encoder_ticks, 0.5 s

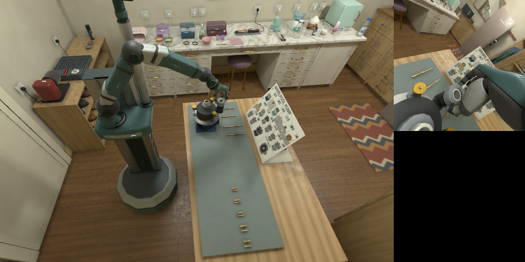R joints -96 30 92 21 -8, -17 630 1112, 8 2 -100, -22 98 0, 31, tips 15 15 124, 16 78 125, 6 44 63. Torso joints 720. Base. Camera 852 393 1921, -62 6 -78, 11 99 0
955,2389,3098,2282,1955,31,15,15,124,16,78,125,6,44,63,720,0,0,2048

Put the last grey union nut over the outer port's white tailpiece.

956,2401,3103,2265,1954,16,16,29,122,16,65,123,6,44,63,720,0,0,2048
